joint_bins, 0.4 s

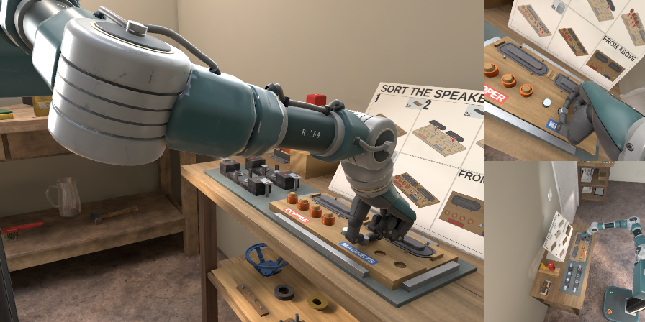R joints 20 72 -34 88 76 -45 10, 509 -419 23, -11 14 -98, 99 1 -11, 4, tips 18 33 106, 18 59 109, 6 45 63, -11 43 56, -22 42 51. Torso joints 728. Base. Camera 58 -802 334, 46 84 -28, 88 -48 0

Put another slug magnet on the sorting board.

114 136 128 144 98 153 152 0 128 128 128 128 128 128 128 128 128 128 128 128 128 128 128 128 128 128 128
